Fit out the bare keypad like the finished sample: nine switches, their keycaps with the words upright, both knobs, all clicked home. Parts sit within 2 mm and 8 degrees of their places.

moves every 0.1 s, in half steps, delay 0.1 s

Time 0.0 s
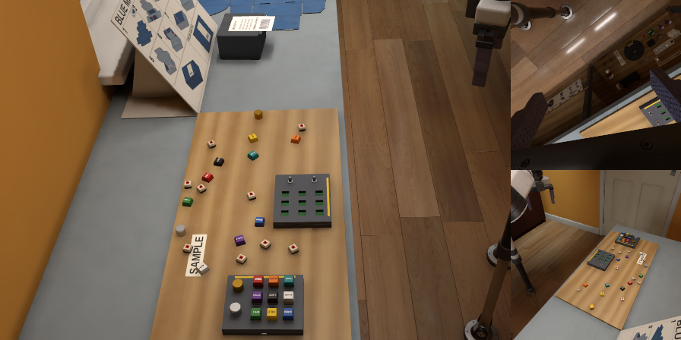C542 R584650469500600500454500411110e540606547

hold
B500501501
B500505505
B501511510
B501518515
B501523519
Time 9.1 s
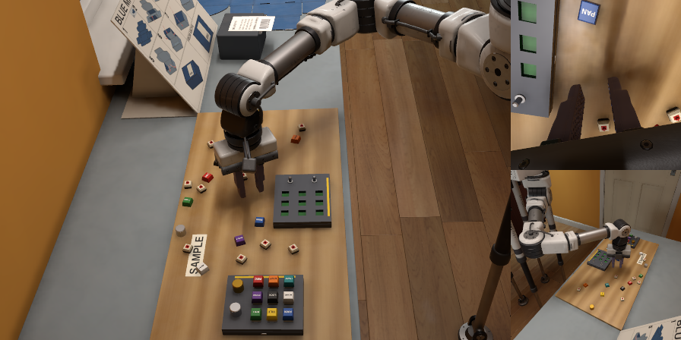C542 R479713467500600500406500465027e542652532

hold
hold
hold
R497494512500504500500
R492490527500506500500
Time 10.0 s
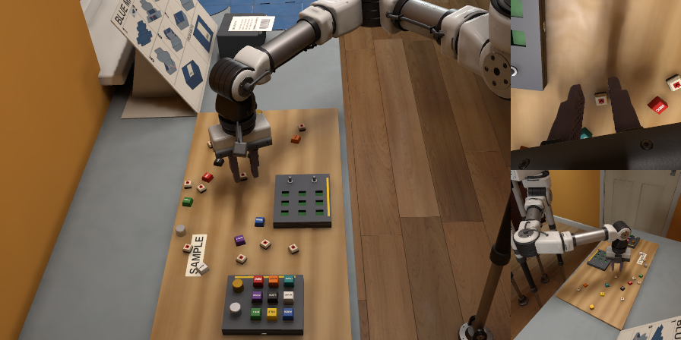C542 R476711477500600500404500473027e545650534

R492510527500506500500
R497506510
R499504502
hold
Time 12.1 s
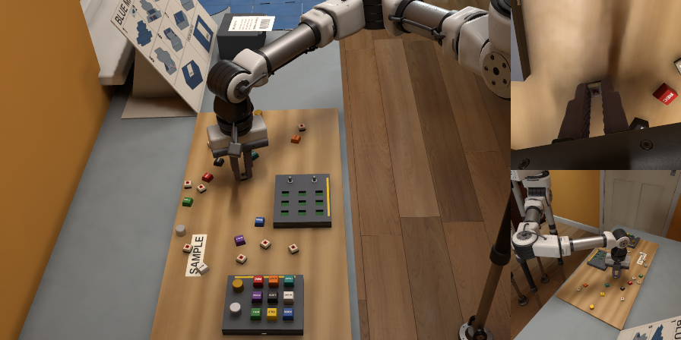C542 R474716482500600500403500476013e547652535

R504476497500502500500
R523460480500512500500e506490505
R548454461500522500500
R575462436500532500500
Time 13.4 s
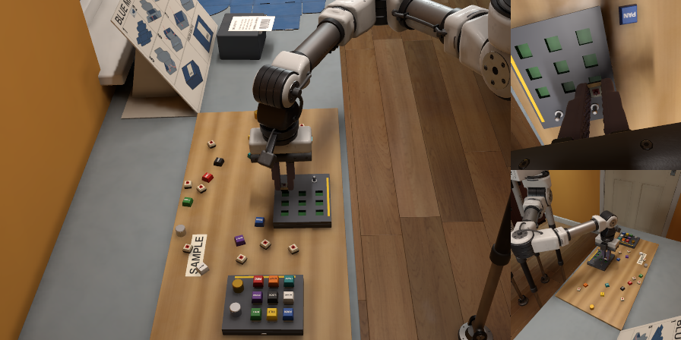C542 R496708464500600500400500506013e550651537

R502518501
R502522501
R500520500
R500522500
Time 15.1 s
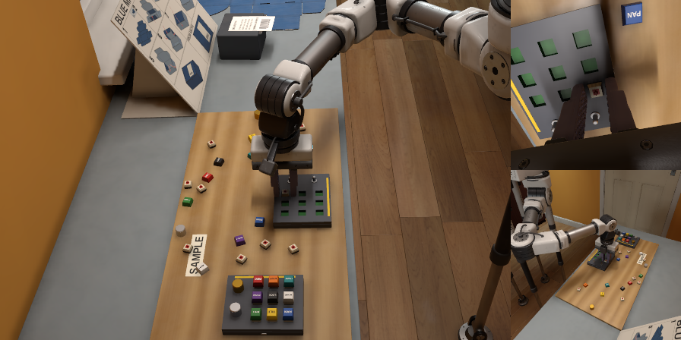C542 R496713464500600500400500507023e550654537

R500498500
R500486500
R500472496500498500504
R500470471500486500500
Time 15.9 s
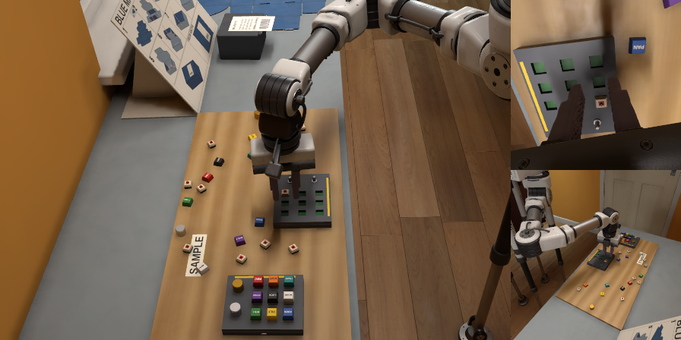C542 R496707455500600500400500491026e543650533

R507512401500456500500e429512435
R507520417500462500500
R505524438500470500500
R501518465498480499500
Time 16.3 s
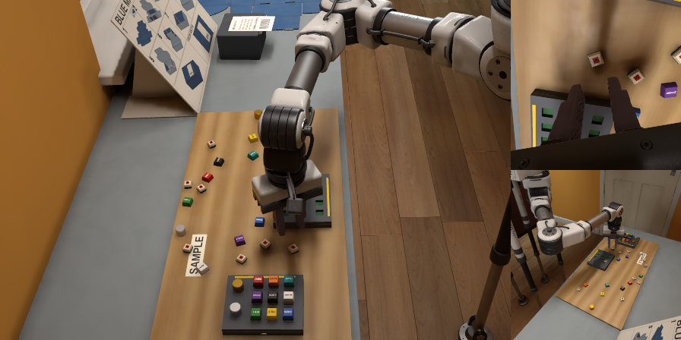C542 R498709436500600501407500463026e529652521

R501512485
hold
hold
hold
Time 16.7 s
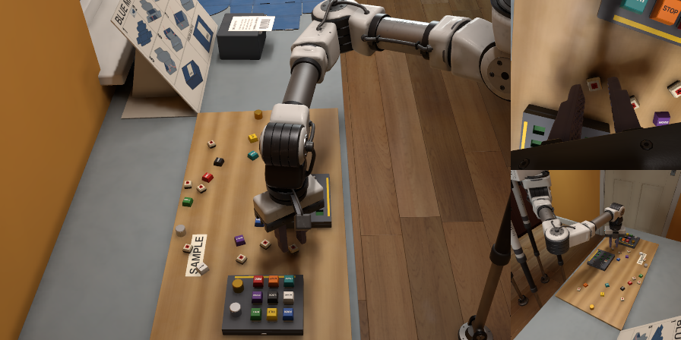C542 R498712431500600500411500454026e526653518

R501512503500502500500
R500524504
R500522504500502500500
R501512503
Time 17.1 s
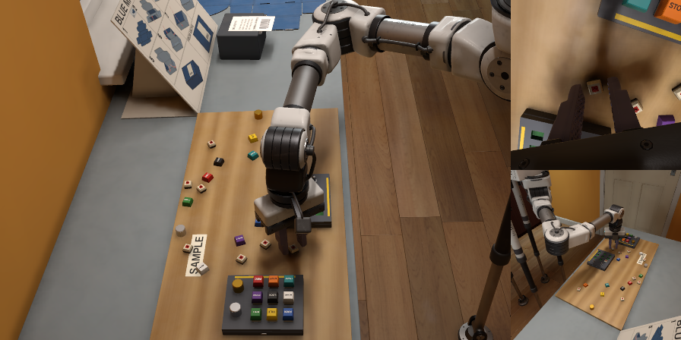C542 R498715432500600500411500455026e526654518

hold
R500502500
hold
R500500500500500500473
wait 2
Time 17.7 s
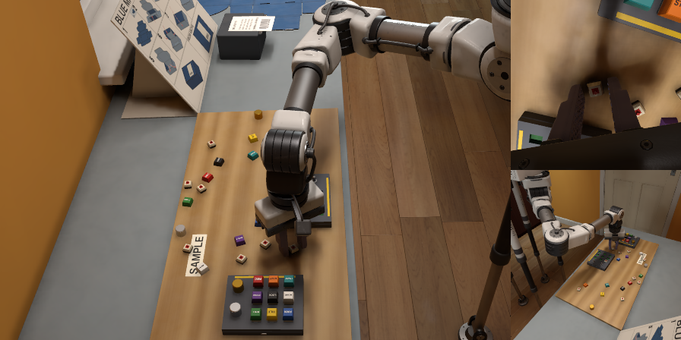C542 R498716432500600500410500456026e527655518

hold
hold
hold
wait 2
R500488500
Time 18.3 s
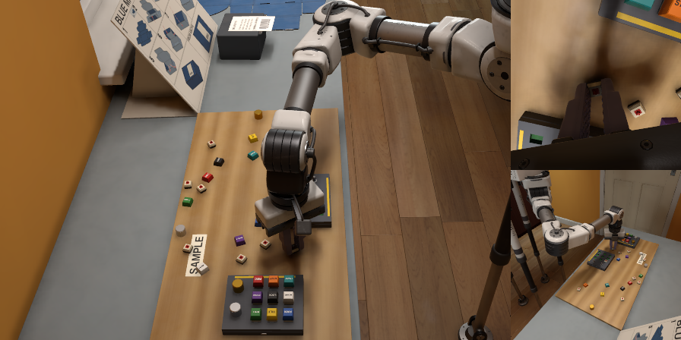C542 R498716432500600500410500456013e527655518

R501476503500504500500
R503462521500514500500
R509456546500526500500
R513460575500538500500
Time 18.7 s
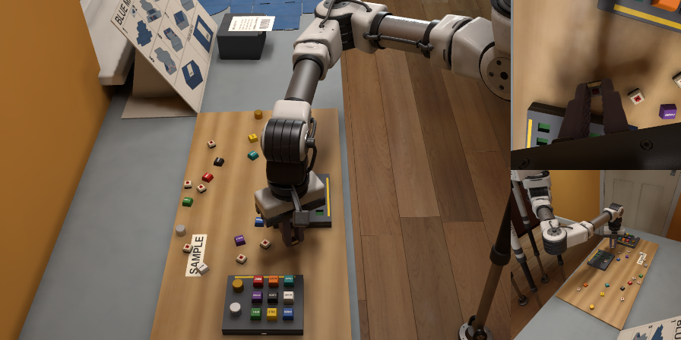C542 R498711434500600500408500461013e528653519

R519474595500544500500e575494565
R520488607500546500500e590502567
R521498605501544498500e595506565
R517506586501536498500
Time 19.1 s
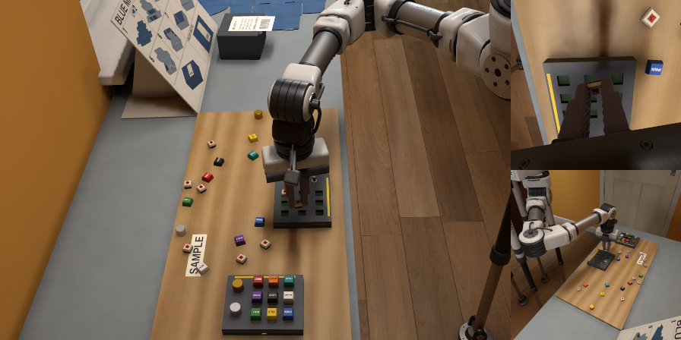C542 R502706453500600500400500490013e542651532

R513512561500528500500
R505510531
R501504512502506501500
hold
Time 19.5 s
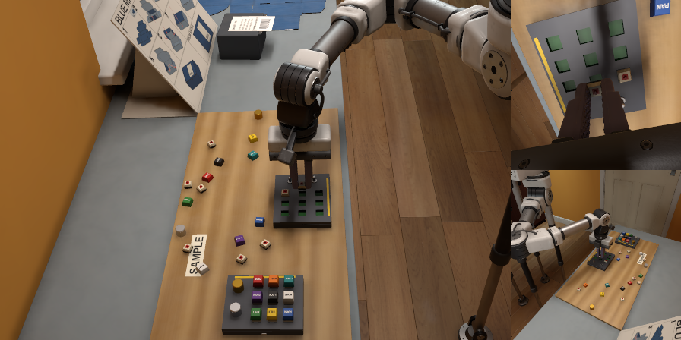C542 R504708464500600499400500506013e555652540

hold
R500512500
R500522500
R500526500
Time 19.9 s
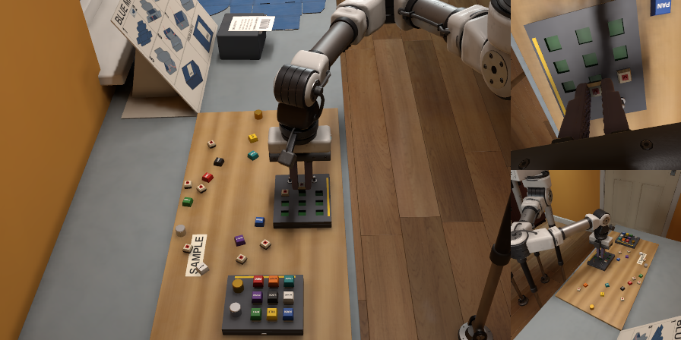C542 R504708464500600500400500507013e555652539

R500522500
R500522500500498500500
R500524500
R500520500
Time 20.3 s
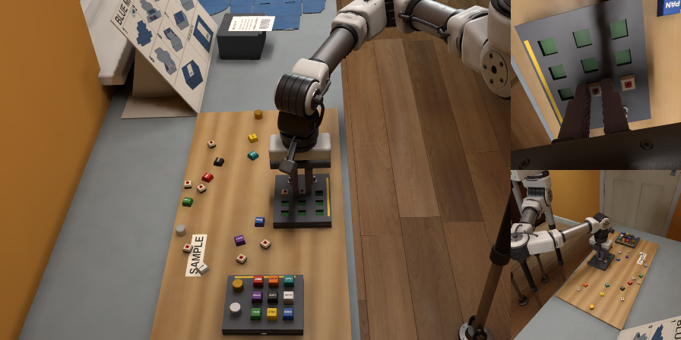C542 R504713464500600500400500506013e555654539

R501516498
R501506498
R501496498
R501494498
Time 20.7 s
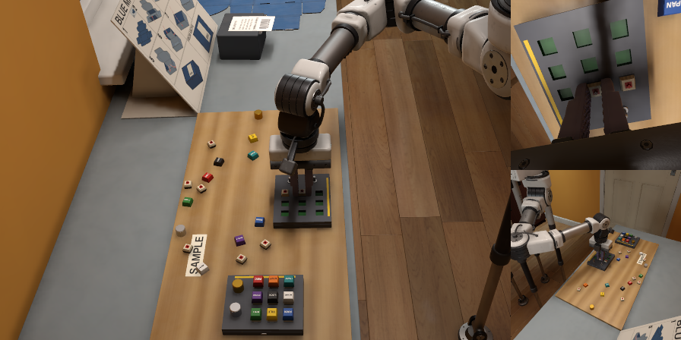C542 R504713464500600500400500506013e555654539

hold
hold
R500496500498500499510
R500500500500500500509
R500500500500500500500
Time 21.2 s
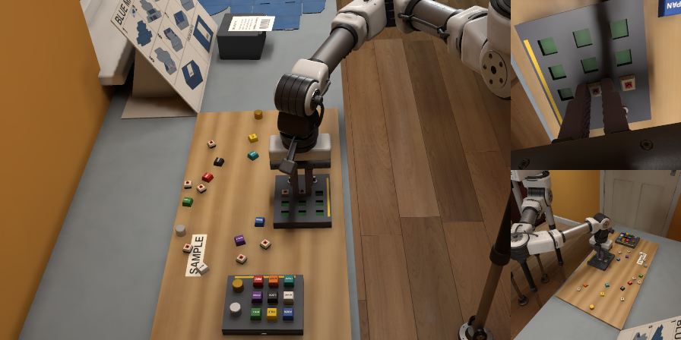C542 R504713464500600500400500506013e555654539

hold
hold
R500498500
R500486500
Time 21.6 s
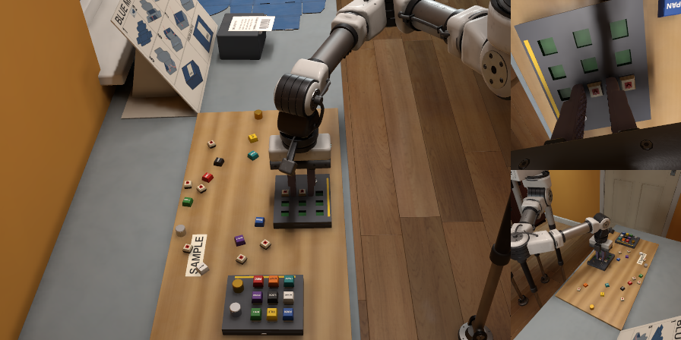C542 R504713464500600500400500506022e555653539

R497472496500504500504
R485470475500516500500
R468478451500532500500e440500467
R454490429500546500500e419510450
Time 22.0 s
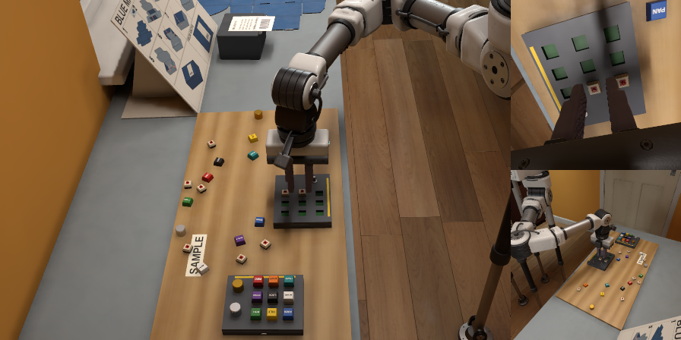C542 R502708461500600500401500513024e553652538

R444498418500554500500
R442504413500556500500
R444512413500556500500
R455520427500548500500
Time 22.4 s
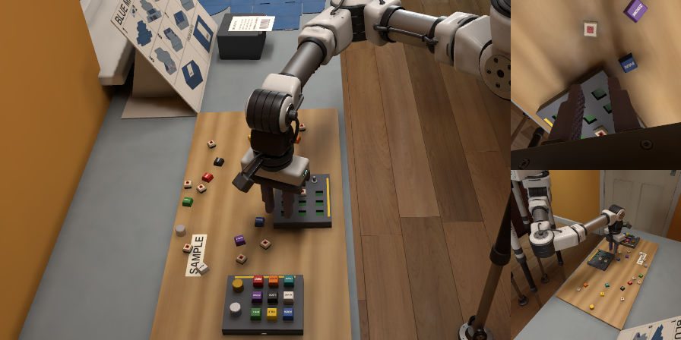C542 R491708445500600500412500547026e536653527

R466524446500538500500
R481520471499524502500
R490512489499512502500
hold
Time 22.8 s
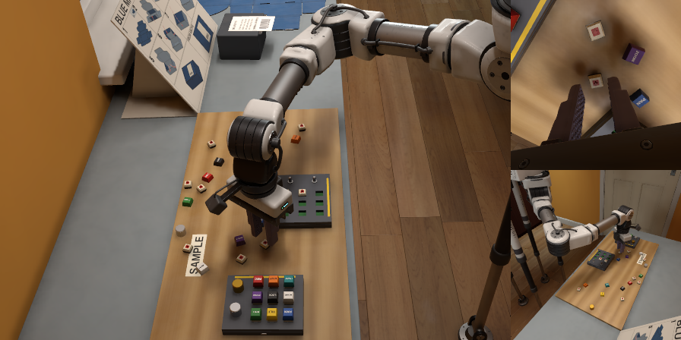C542 R485712435500600500426500567026e526656517

hold
hold
R502512501
R502522501
R502522501
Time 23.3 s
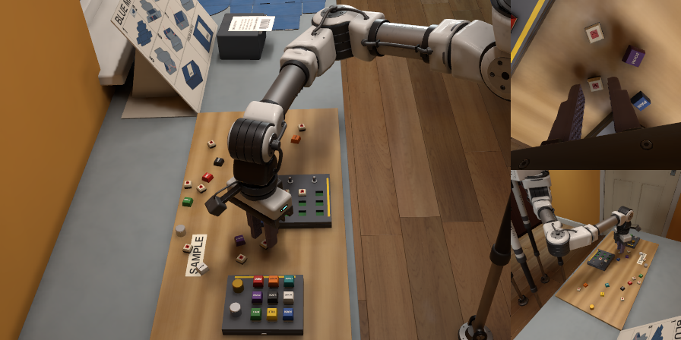C542 R485714435500600500426500567026e526656517

R500512500
R500504500
R500502500
R500500500500502500473
R500500500
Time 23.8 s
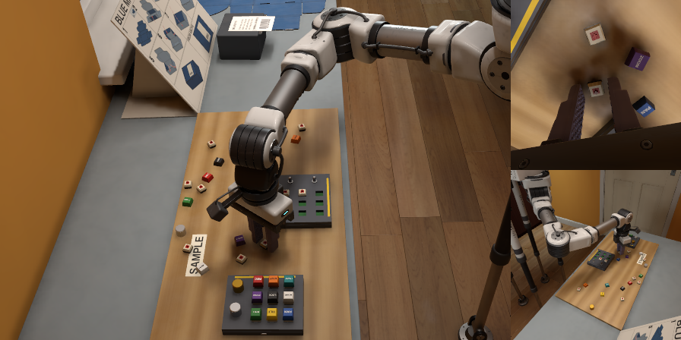C542 R485716435500600500426500567026e526658517

hold
hold
hold
hold
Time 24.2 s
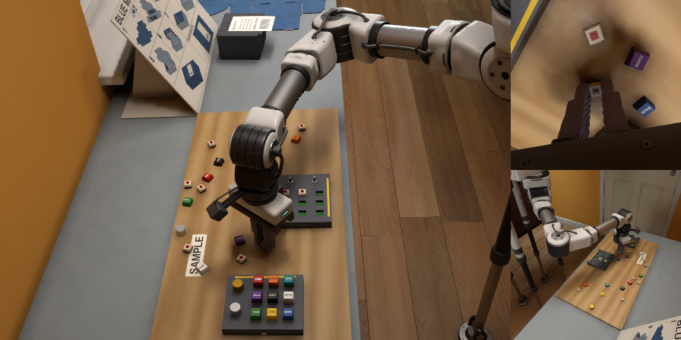C542 R485716435500600500426500568014e526658517

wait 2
R500488500
R503476504500496500500
R519462520500482500500e515484520
R539456543500466500500e537480544
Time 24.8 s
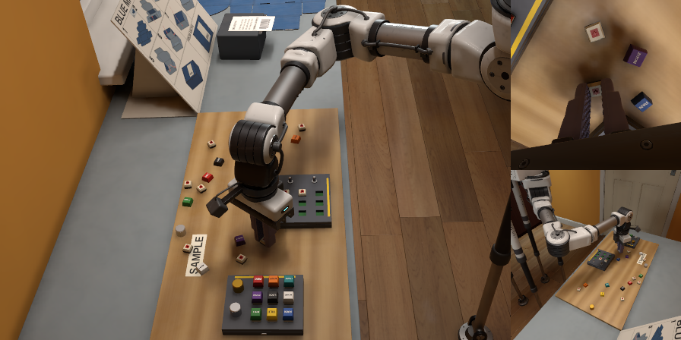C542 R486713436500600500425500566013e526657517

R564462566500452500500e562482565
R579472584500444500500e585484576
R589488591501440498500
R586498590501440498500
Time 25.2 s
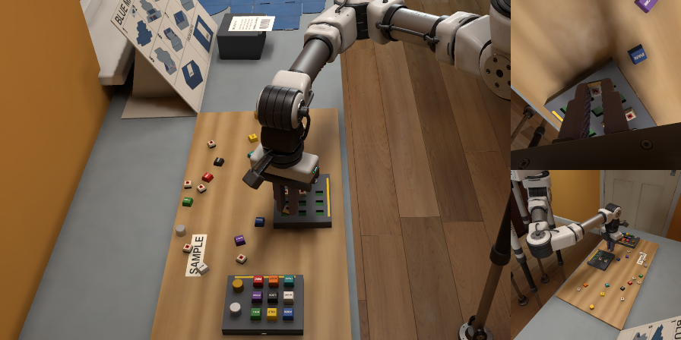C542 R499706450499600500407499538013e538653528

R571508574501450498500
R552512554501464498500
R528510529501480498500
hold
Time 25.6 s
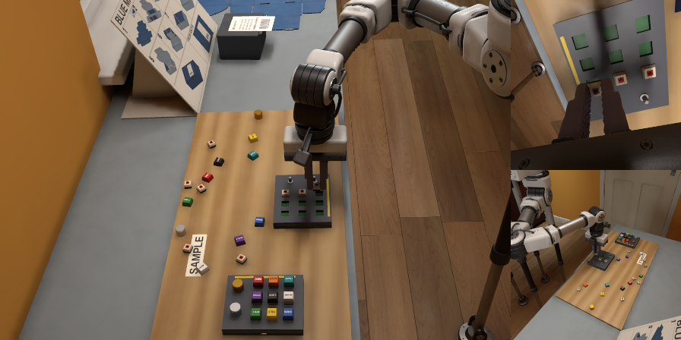C542 R512707463500600500400500508013e557652540

hold
hold
R500512500
R500522500
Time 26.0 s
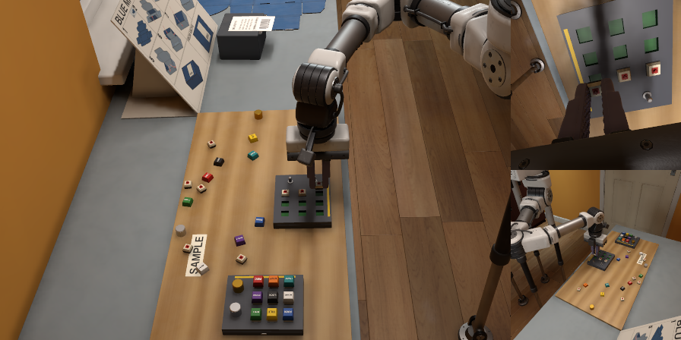C542 R512708463500600500400500506013e559652541

R500524500500502500500
R500520500
R500522500
R501526498
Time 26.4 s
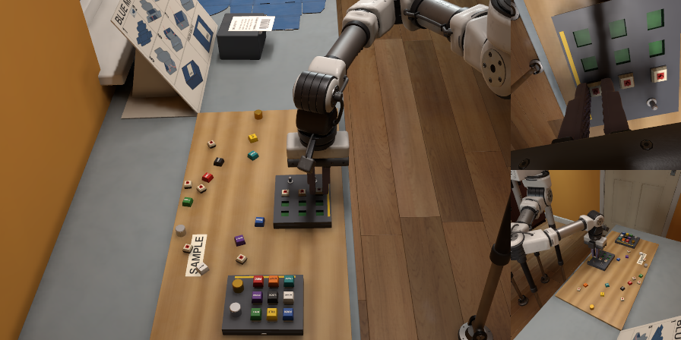C542 R512712463500600500400500507013e559653541

R500520500
R500518500
R500506500e504510502
R501496498
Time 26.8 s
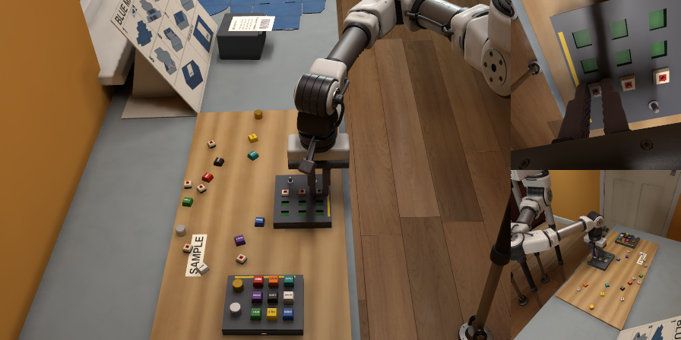C542 R512713463500600500400500507013e559654541

R501494498
hold
hold
R500498500499500502510
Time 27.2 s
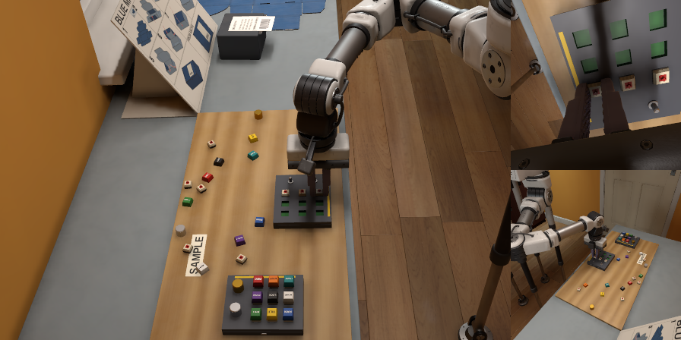C542 R512713463500600500400500507013e559655541

R500500500500500500509
hold
hold
hold
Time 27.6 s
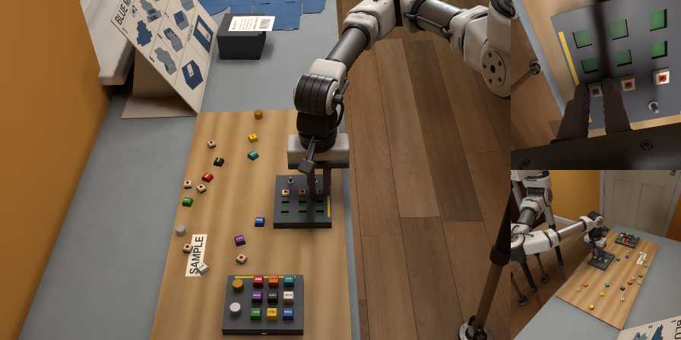C542 R512713463500600500400500507022e559655541

R500498500
R500486500
R495474496500502500504
R475472477500510500500
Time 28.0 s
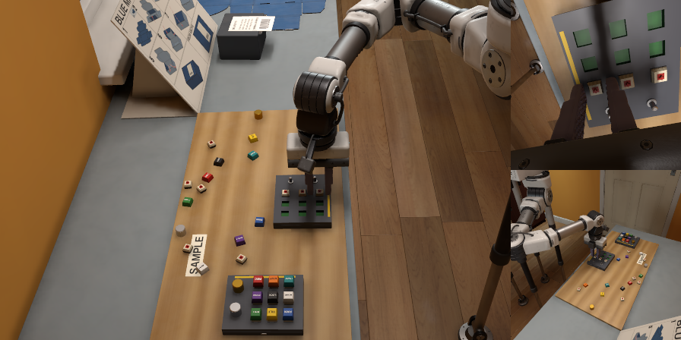C542 R512711463500600500400500507022e559654541

R451480454500520500500
R428490432500528500500
R418494421500532500500
R413500417499534502500
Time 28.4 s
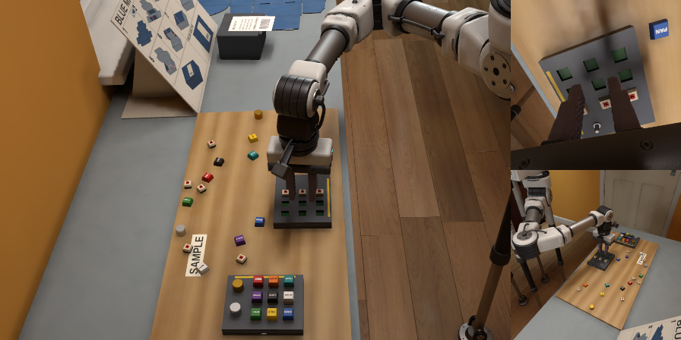C542 R502707453500600500402500521026e547652535

R411504418499536502500e409510421
R409508417499536502500e416512416
R413512418500534500500e425512416
R426518432500530500500
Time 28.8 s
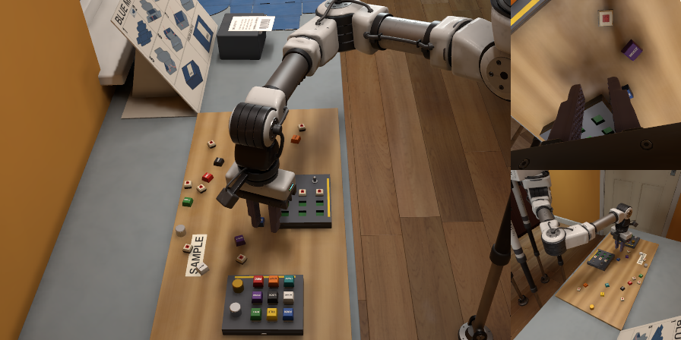C542 R484708437500600500410500544026e528654519

R444522449499524502500
R467518471499514502500
R486512487499506502500
hold
